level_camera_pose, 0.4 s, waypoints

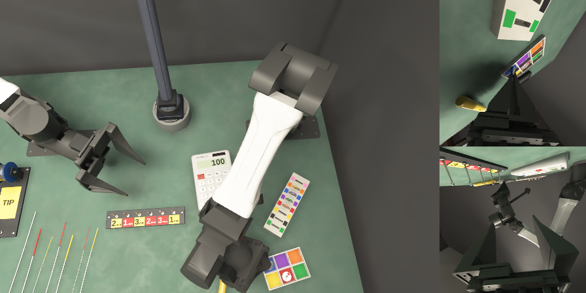R -203 589 174, 90 18 -39, 39 6 92, 75. L 91 678 0, 45 73 -51, 72 -63 -27, 3. Camera 701, -2 92 38, 100 2 0
R449647294590518461539506592075 L523670250545573449572437473003

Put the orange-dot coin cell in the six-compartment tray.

L523670250545573448572436473017
